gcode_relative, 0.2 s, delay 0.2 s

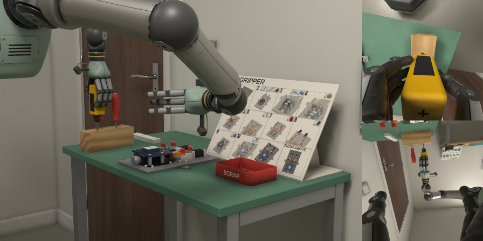R 478 -211 222, 5 99 -10, -100 5 1, 126, tips 0 -75 145, 23 102 129, 0 74 147, -23 102 129. L 487 242 173, -1 0 -100, -6 100 0, 36, tips 0 28 144, 23 -25 146, 0 -26 146, -23 -21 146. Base. Camera -472 -1365 414, 63 76 -17, 77 -64 0

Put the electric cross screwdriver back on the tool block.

T1 G91 G1 X-0.8 Y-0.3 Z0.3
T2 G91 G1 X-0.9 Y-0.1 Z0.1 A0.0 B0.0 C0.0 S37.2
T2 M100 (thumb) 0.0 15.1 4.5
T2 M100 (index) 0.0 -8.1 2.0
T2 M100 (middle) 0.0 -8.6 2.0
T2 M100 (ring) 0.0 -8.1 2.1
